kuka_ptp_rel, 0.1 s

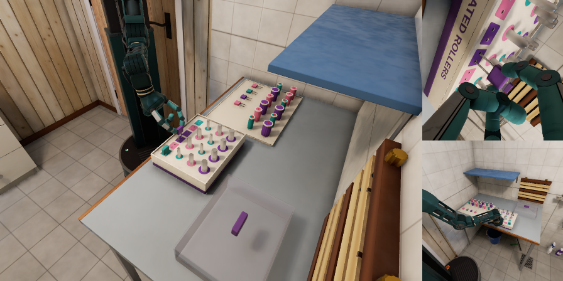R joints 17 24 74 10 -87 -45, 623 -63 936, 72 38 -59, 52 27 81, 33, tips 0 29 106, 20 11 153, -20 11 153. Torso joints 794. Base. Camera 1219 -283 1468, -62 39 -68, 50 87 4

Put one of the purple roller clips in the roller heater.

PTP_REL {A1 -0.03, A2 -0.04, A3 -0.44, A4 -0.01, A5 0.48, A6 -0.05}
GRIP(18.5)
